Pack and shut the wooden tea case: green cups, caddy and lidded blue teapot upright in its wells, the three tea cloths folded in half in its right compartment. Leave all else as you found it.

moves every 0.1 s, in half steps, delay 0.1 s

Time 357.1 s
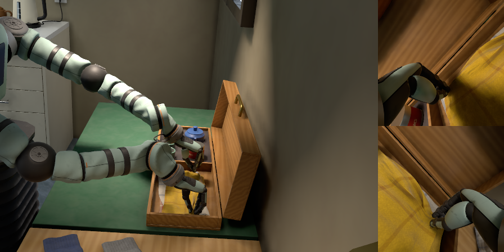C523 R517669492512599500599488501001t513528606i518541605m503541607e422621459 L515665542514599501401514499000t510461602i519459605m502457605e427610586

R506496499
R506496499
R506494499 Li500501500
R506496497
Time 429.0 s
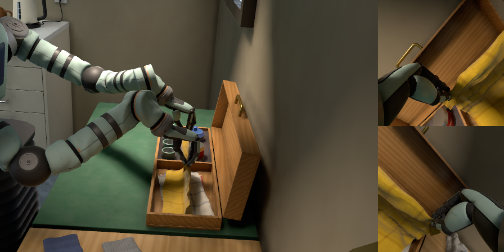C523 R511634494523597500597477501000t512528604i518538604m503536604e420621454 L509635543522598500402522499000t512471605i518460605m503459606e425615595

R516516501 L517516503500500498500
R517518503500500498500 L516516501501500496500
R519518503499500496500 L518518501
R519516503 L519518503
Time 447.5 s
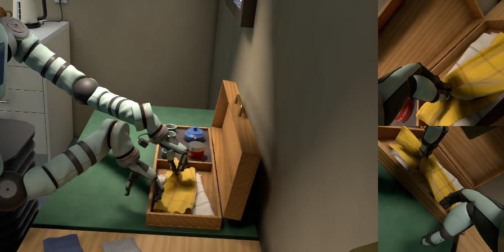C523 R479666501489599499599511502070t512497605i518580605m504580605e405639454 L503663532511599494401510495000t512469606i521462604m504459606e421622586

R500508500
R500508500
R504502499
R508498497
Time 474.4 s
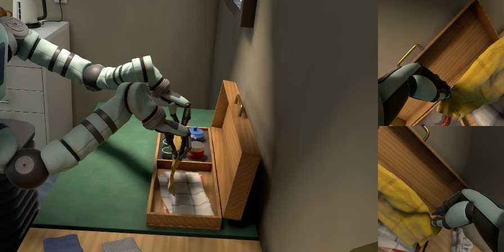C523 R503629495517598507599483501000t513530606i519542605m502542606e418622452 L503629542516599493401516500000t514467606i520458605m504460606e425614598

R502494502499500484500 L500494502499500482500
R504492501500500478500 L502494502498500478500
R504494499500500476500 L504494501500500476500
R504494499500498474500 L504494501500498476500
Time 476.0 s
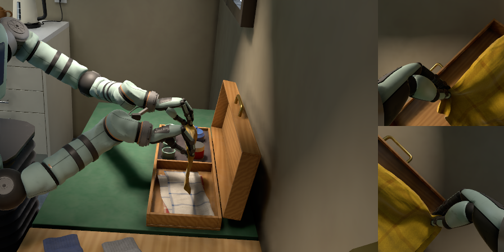C523 R509627495567574508574433502000t513530606i519542605m502541606e408633447 L509626543567574494426567499000t514467606i520459605m504460606e420622606

hold
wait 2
R502496498 L500496500500500502500
R506498497501500504500 L504496499501500504500
R511500494503500508500 L512494496503500506500
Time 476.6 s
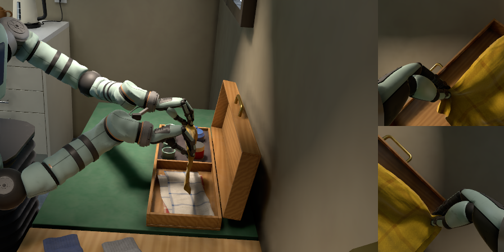C523 R510627495566575508575434501000t513530606i519542605m502541606e408632447 L509626542566575495425566499000t514467606i520459605m504460606e420622605

R519502491506500509500 L519494493506500509500
R525504490506500511500 L525492490506500513500
R528502487506500513500 L526490488506498513500
R528502487508498513500 L526490488506498513500
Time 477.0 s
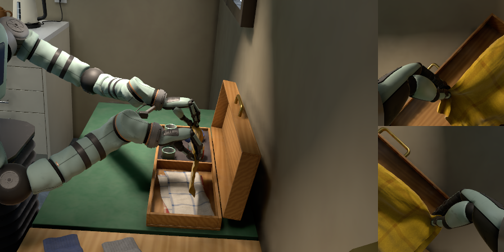C523 R516628493559580511581441499000t513530606i519542605m502541606e412628447 L515626540559581498419559502000t514467606i520458605m504460606e424616600

R526502488508498513500 L526492488506500515500
R526504488508500515500 L529496489506500515500
R527510490506500515500 L527498490508500515500
R521516493506500511500 L521508493506500511500
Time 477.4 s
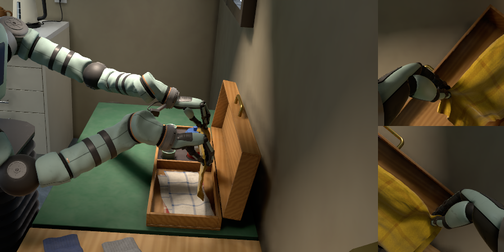C523 R522631490549585517587451496000t513530606i519542605m502541606e417622448 L522626538549587503413549505000t514467606i520458605m504460606e428608591

R513522494503500506500 L513518494503500506500
R506526497500500502500 L504522499
R500526500 L498524500
R498528500 L496528503
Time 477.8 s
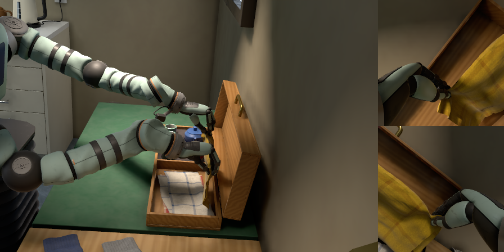C523 R524637489547586518588453495000t513530606i519542605m502541606e417622449 L524632536547588505412546505000t514467606i520458605m504460606e428608587

R496530503 L496528503
R496530503 L496530503
R498530500 L496530503e499502492
R498526500 L496524501e499500492
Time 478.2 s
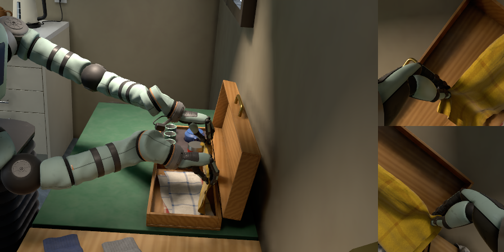C523 R525645489547586518588453495000t513530606i519542605m502541606e416625451 L524639537547588505412547505000t514467606i520458605m504460606e427610587

R496520501 L496518503e499502492
R496514501 L496514503
R498508502 L496506503
L496500503
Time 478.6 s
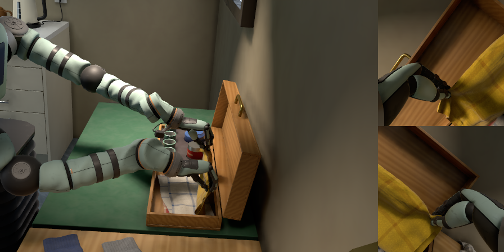C523 R525649489547586518588453495000t513530606i519542605m502541606e415626452 L524643537547588505412547505000t514467606i520458605m504460606e426611586

hold
hold
hold
hold
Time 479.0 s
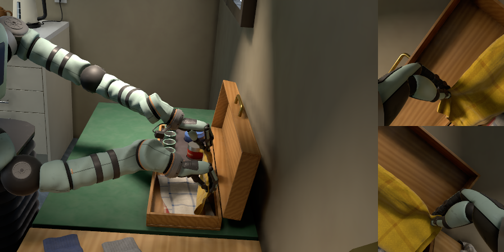C523 R525649489547586518588453495000t513530606i519542605m502541606e415626452 L524643537547588505412547505000t514467606i520458605m504460606e426611586

hold
hold
R496496501
hold
L496496503
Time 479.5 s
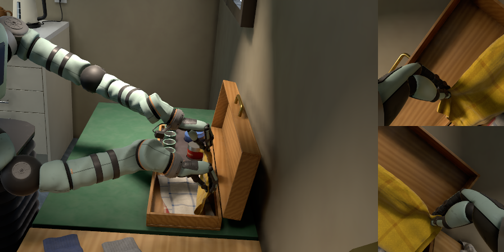C523 R524649489547586518588453495000t513530606i519542605m502541606e415626452 L524643537547588505412547505000t514467606i520458605m504460606e426611586

hold
R498496500 L496496503500498500500
R502496502500498500500
R506498501500494498500 L496498503500494498500
R511498502499492496500 L496498501499490496500
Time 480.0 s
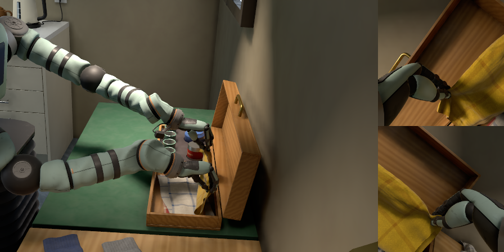C523 R525649489547586519588453497000t513531606i519542605m502541606e416625452 L524643537547588506412547503000t514467606i520458605m504460606e426611585

R512500502499490496500 L496502499499490496500
R510504500500490498500 L494508501499490496500
R504508501500492498500 L490512502499492496500
R494512501500494498500 L486514500498496498500
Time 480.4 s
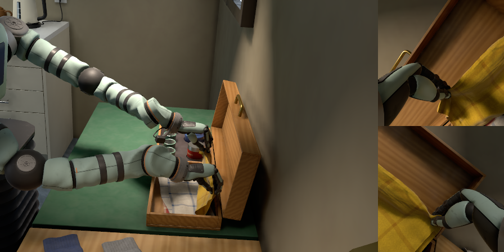C523 R528651489547585522587451503000t513531606i519542605m502541606e418622452 L523645537549587509413550496000t514467606i520458605m504460606e425613582

R484514503498498500500 L484516503
R480510503496502501500 L483514505496500501500
R478506503496502501500 L481514507494502503500
R476506504496502503500 L481512505494504503500
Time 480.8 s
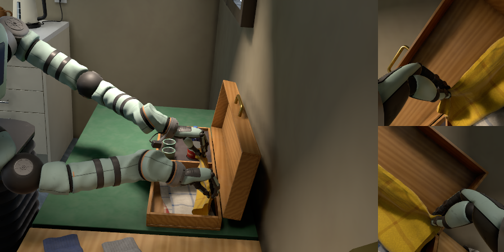C523 R525654490547586521587451505000t513531606i519542605m502541606e416625451 L520650537548587506413549495000t514467606i520458605m504460606e424617585

R476506504494504503500 L481512505
R478506503 L483512505496502501500
R478506503496502501500e493508495 L483514505494502503500
R478506503494502503500 L480512503494502503500
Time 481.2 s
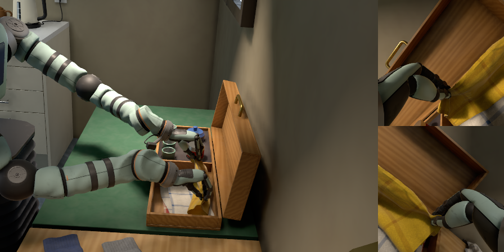C523 R520656490546587517588453504000t513531606i519542605m502541606e412629449 L516653537547588502412547495000t514467606i520458605m504460606e422621589

R478506503 L480512503496502503500
R478508503496500503500 L483512505
R478508503496500503500 L481514505498500502500
R478508503496500503500 L480512503496500503500
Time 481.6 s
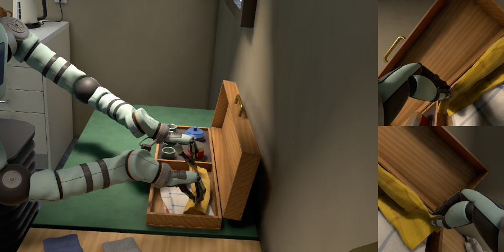C523 R516659490544589514589455505000t513531606i519542605m502541606e410631448 L512657538546589500411546495000t514467606i520458605m504460606e420624591

R478510503497500505500 L480512503497500505500
R480508503 L480510503e497506509
R480508503498500502500 L481512505496500503500
R478508503496500503500 L480512503496500503500
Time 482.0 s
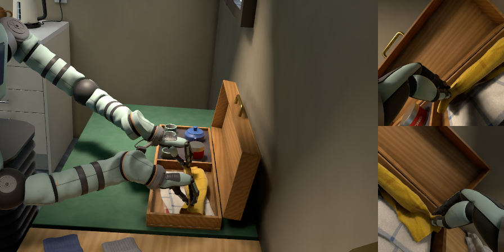C523 R512662491542590512590457506000t513531606i519542605m502541606e407633447 L508660538543590498410543494000t514467606i520458605m504460606e418627594

R478508503497500505500 L480510503497500505500
R478506503499502504500 L480510503
R478506503499502504500 L481512505499502504500
R478506503499502504500 L481510505499504504500
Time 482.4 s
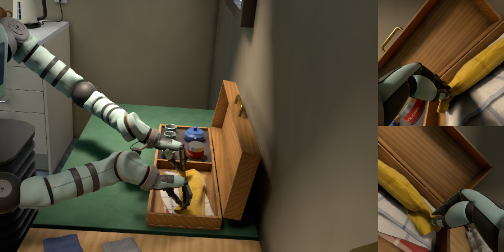C523 R507664491540591510591460506000t513531606i519542605m502541606e405636447 L504664539541591496409540494000t514467606i520458605m504460606e416629596

R480506503499502504500 L481510505499502504500
R482504503499502504500 L482508503499502504500
R486502502 L486504502
R490502502 L490502502498500502500
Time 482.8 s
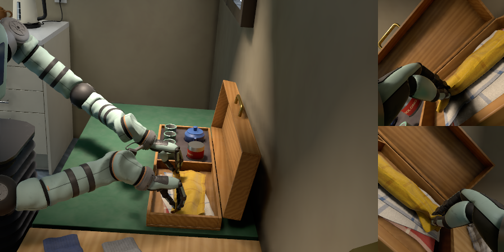C523 R503666491537592509593462505000t513531606i519542605m502541606e403637447 L501666539538592495408538495000t514467606i520458605m504460606e414631598

R494500501498500500500
hold
hold
hold
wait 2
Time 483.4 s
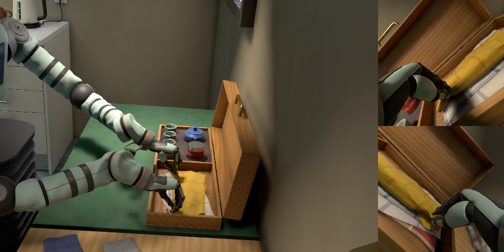C523 R503666492537593508593463505000t513531606i519542605m502541606e402638447 L500666539537593494407537494000t514467606i520458605m504460606e414632598

R500496500502498498500
R502496502501498494500 L498498502500498500500
R504496501501496492500 L498498502500496500500
R504496501500494490500 L496496501500494500500
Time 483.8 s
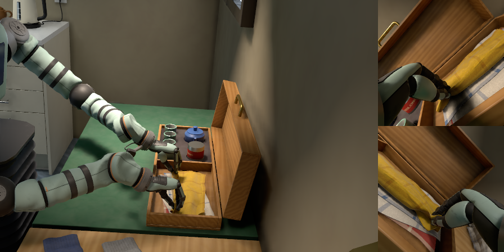C523 R504666492540591510591459506000t513531606i519542605m502541606e402638446 L500666539537593495407537493000t514467606i520458605m504460606e414632597

R506496501500494488500 L496496501500494498500
R508496501502494488500 L498498500500494498500
R508498501502494488500 L498498500500492500500
R507498503502494488500 L498496500500494500500
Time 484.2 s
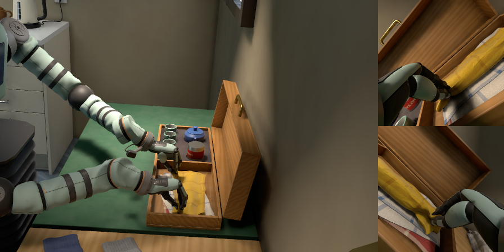C523 R506666492548587513587451510000t513531606i519542605m502541606e401638446 L500667539538592497408537488000t514467606i520458605m504460606e413633595

R507496503502494488500 L498496500498494500500
R506496501500496490500 L496496503498494500500
R504496501501496492500 L496496503500494500500
R502498502501496494500
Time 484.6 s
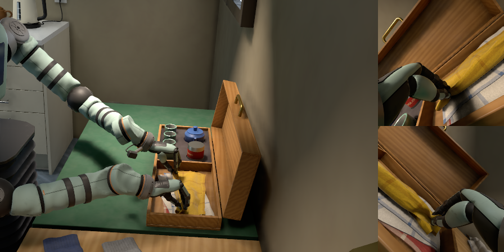C523 R508666492554583516582444513000t513531606i519542605m502541606e401639446 L500666539538593498409537484000t514467606i520458605m504460606e413633593

R500498500501498496500
hold
hold
R498496502
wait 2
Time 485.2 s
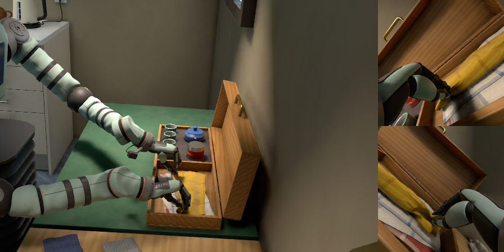C523 R509666492555582517581443513000t513531606i519542605m502541606e400639447 L500666539538593498409537484000t514467606i520458605m504460606e413633593

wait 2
Lt500485495i497508497m500503498
R496496501498500502500 Lt499499498i498497500m499492500
R494496501499502504500 L498496500500502502500t499514500i499483501m499480501
R492496501499504508500 L498496500499504506500t499520499i499478501m499476501
R490496500500504510500 L498496502499504506500t500520499i499478498m500483499
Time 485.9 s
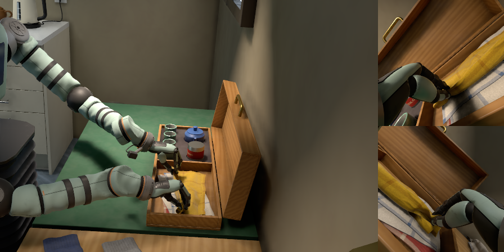C523 R508666492553583516583445513000t513531606i519542605m502541606e401639446 L500666539537593498408536485009t513472605i519452607m503449606e413633594

R490496500498504511500 L498496502501504506500t500512499i499487498m500489499
R488496502498504511500 L496496501501504508500t500504500
R488498502498504511500 L496496501499504508500t500501500m500497500e511486502
R488498500498504511500 L498494500499504508500
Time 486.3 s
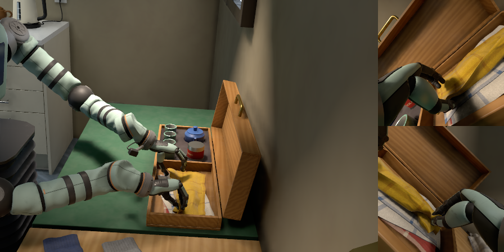C523 R506666492547588513587452510000t513531606i519542605m502541606e401638445 L500666539531595497406530487040t513487605i518434605m503435605e414631594

R488496500498504512500 L498494500501504508500
R488496502500504512500 L496496501501506506500
R490496502500504510500 L496496501499506506500
R490496502499504508500e510492498 L498496502499504506500
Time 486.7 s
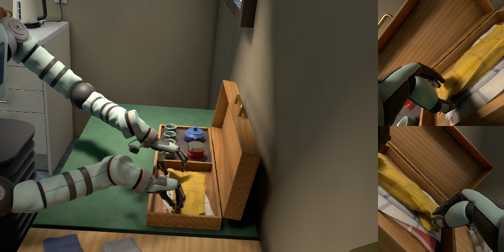C523 R503666492539591511591460508000t513531606i519542605m502541606e402637445 L500666539526597496404525491040t513487605i518434605m503434605e416630595

R490496502499504508500e510492498 L498496502501502506500
R494496501499502506500 L498496500501502504500
R496496501499502504500
L498496502500500502500
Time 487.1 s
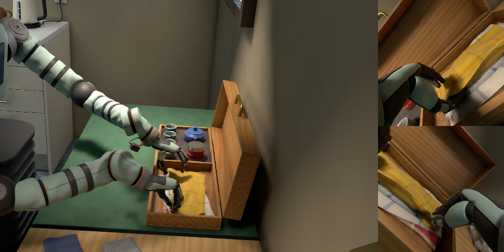C523 R502666492534593509594465506000t513531606i519542605m502541606e403636445 L499666539522597496403522493040t513487605i518434605m503434605e416629595

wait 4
L498496500
hold
hold
L498492500500502500500t500503500i500498500m500497500
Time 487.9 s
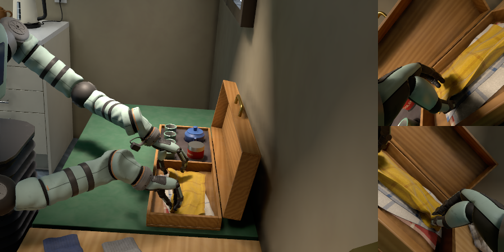C523 R502666492534594509594466506000t513531606i519542605m502541606e403636445 L500666539521598496402521493040t513487605i518434605m503434605e416629595

L498484500502502500500t500505500i500495500m500495500
L496472501504504499500
L494462501506506499500
L494456499506508499500
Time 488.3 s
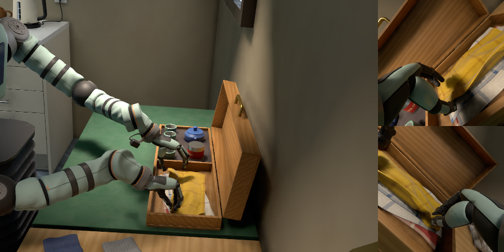C523 R502666492534594509594466506000t513531606i519542605m502541606e403636445 L499661539521598498402521497049t513491605i518430605m503430605e417628595

L493450497504508499500
L493448497502508500500
L495448495500506500500
L495452495500506500500e512480502
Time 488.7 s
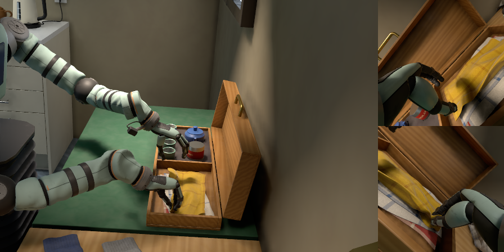C523 R502666492534594509594466506000t513531606i519542605m502541606e403636445 L498650538522598499402522503050t513492604i518429605m503429605e419625596

L493460497e513482504
L496472499500504500500e508488501
L498480498
R498496500
